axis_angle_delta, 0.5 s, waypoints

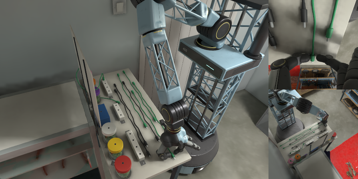R 527 357 856, -3 15 -99, -100 9 5, 17, tips 0 -21 157, 30 125 157, 0 19 160, -30 124 157. Camera 910 665 1678, -36 -65 -67, -88 47 1

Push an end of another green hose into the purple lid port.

gripper: 0.0; thumb: 0.0 0.6 0.0; index: 0.0 0.0 0.0; middle: 0.0 -0.9 0.0; ring: 0.0 0.0 0.0
